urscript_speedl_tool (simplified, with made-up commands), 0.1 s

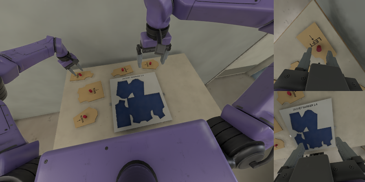R 63 306 307, 0 100 0, 98 0 19, 94. L -426 530 443, 1 100 0, 63 0 78, 45. Base. Head -11 62. Camera 585, 0 88 47, 100 0 0

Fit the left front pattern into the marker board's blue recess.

right: speedl(in_tool([0.000, 0.000, 0.000, 0.00, 0.00, 0.00]), a=5)
right: rq_move(0)
left: speedl(in_tool([0.007, -0.007, 0.059, 0.00, 0.00, 0.00]), a=5)
left: rq_move(132)
set_base([0.000, 0.000, 0.00])
set_head([0.00, 0.00])
